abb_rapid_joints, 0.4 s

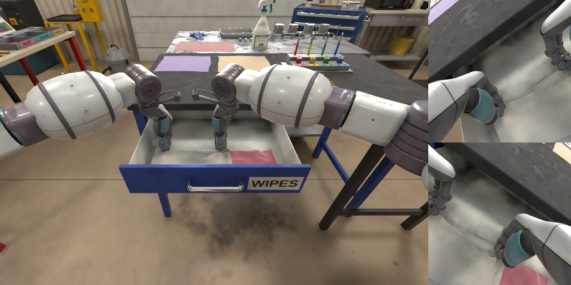R joints 117 27 -86 84 72 -83 58, 819 -22 752, -43 0 -90, 90 0 -43, 0, tips 22 55 151, 30 67 154, 6 67 152. L joints 112 41 -78 88 70 -83 46, 818 184 751, -41 1 -91, -91 0 41, 0, tips 21 -53 151, 31 -65 154, 6 -68 153. Torso joints 277. Base. Head 0 40. Camera 264 0 1236, 77 0 -64, 0 -100 0
T_ROB_R: MoveAbsJ [116.7,26.5,-85.5,83.6,71.8,-82.9,57.7], vmax, fine, tool0;
T_ROB_R: g_MoveTo 0.0;
T_ROB_R: Set_thumb [21.9,54.6,150.6];
T_ROB_R: Set_index [30.2,67.4,153.8];
T_ROB_R: Set_middle [6.3,67.5,152.3];
T_ROB_L: MoveAbsJ [111.8,40.9,-78.3,88.4,69.8,-83.3,46.2], vmax, fine, tool0;
T_ROB_L: g_MoveTo 0.0;
T_ROB_L: Set_thumb [20.9,-53.2,151.4];
T_ROB_L: Set_index [30.7,-64.6,154.1];
T_ROB_L: Set_middle [5.7,-67.7,153.1];
Set_torso [277.1];
Set_base [0.0,0.0,0.0];
Set_head [0.0,40.0];

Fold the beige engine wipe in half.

T_ROB_R: MoveAbsJ [117.1,26.7,-85.3,84.3,71.3,-83.0,58.2], vmax, fine, tool0;
T_ROB_R: g_MoveTo 50.4;
T_ROB_R: Set_thumb [20.9,22.5,153.5];
T_ROB_R: Set_index [29.6,93.3,155.2];
T_ROB_R: Set_middle [5.3,93.5,154.3];
T_ROB_L: MoveAbsJ [112.0,41.0,-77.8,88.5,70.3,-83.6,46.0], vmax, fine, tool0;
T_ROB_L: g_MoveTo 49.9;
T_ROB_L: Set_thumb [21.0,-22.2,153.1];
T_ROB_L: Set_index [30.0,-92.7,154.8];
T_ROB_L: Set_middle [6.1,-93.6,154.0];
Set_base [0.1,-0.1,0.0];
Set_head [-0.1,40.1];
